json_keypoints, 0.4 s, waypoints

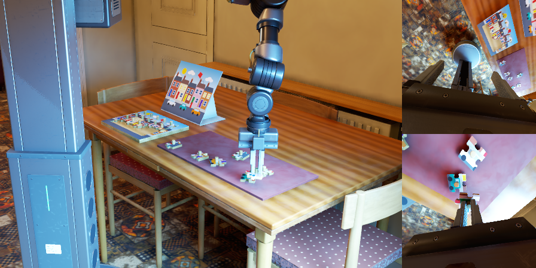R -95 -600 840, 0 -1 -100, -2 -100 1, 10. L 315 27 1257, 0 0 -100, 0 -100 0, 110. Base. Camera -1392 -494 1420, 94 4 -34, 5 -100 1
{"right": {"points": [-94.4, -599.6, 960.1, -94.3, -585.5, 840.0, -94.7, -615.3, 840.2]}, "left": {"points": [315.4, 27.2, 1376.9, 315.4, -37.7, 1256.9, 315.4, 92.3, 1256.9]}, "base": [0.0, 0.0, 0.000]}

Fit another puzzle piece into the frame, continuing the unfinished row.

{"right": {"points": [-9.3, -479.8, 965.0, -11.7, -469.5, 845.1, -7.0, -489.0, 845.0]}, "left": {"points": [315.7, 27.4, 1376.9, 315.8, -37.6, 1256.9, 315.7, 92.4, 1256.9]}, "base": [0.0, -0.2, 0.000]}
